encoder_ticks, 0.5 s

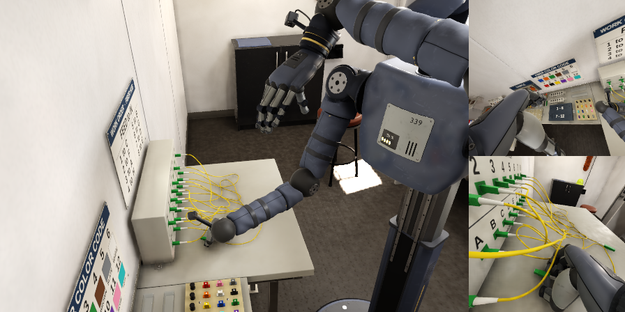R joints 21 2 1 65 -41 -98 144, 502 -387 898, 29 -33 -90, -75 -67 0, 0, tips 18 35 106, 19 56 108, 6 43 70, -10 40 62, -21 40 56. L joints 128 5 -83 94 92 -97 88, 433 -85 1471, 0 0 -100, -100 0 0, 96, tips 15 12 123, 21 -106 124, 4 -106 125, -13 -107 122, -28 -104 102. Torso joints 912. Base. Camera 863 419 1787, -44 -73 -53, -84 54 -5
2286,2067,2058,2783,1580,932,3689,0,18,35,106,19,56,108,6,43,70,-10,40,62,-21,40,56,3509,2110,1100,3113,3093,947,3053,96,15,12,123,21,-106,124,4,-106,125,-13,-107,122,-28,-104,102,912,0,0,2048

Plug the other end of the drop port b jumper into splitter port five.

2248,2059,2034,2855,1580,889,3685,1,20,54,94,22,38,96,6,43,64,-10,41,58,-21,41,52,3510,2111,1101,3113,3094,946,3053,96,15,12,123,21,-106,124,4,-106,125,-13,-107,122,-28,-104,102,911,0,0,2048
